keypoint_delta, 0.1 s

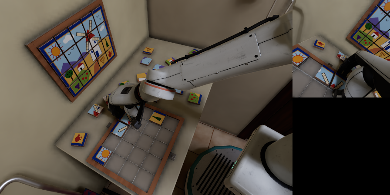R -128 557 330, -6 100 3, -88 -7 47, 50, tips 21 30 177, 34 102 178, 9 102 178, -15 61 79, -31 60 72. Base. Camera 1437, -6 79 60, 100 8 0

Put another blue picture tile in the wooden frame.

R502504499501501498493499502t500500500i500501500m500501500r500500500l501500500 B500500500
